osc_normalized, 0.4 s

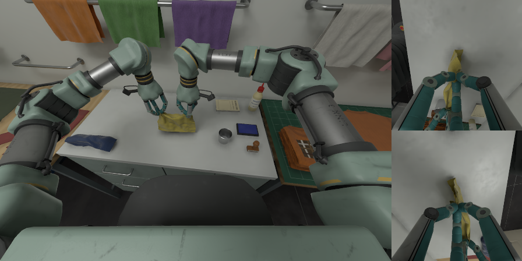R 522 35 562, 1 6 -100, -66 75 4, 0, tips 0 -5 147, 7 7 147, -5 3 142. L 536 168 562, -1 -8 -100, 81 59 -6, 2, tips 0 7 146, 8 -6 147, -9 -6 145. Base. Head 0 52. Camera 103 1 973, 62 0 -79, 0 -100 0

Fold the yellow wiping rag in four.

[-0.128, 0.012, -0.113, 0.000, 0.000, 0.000, 0.92, 0.000, 0.000, 0.000, 0.000, 0.000, 0.000, 0.000, 0.000, 0.000, -0.131, 0.019, -0.112, 0.000, 0.000, 0.000, 0.91, 0.000, 0.000, 0.000, 0.000, 0.000, 0.000, 0.000, 0.000, 0.000, 0.000, 0.000, 0.000, 0.000, 0.000]
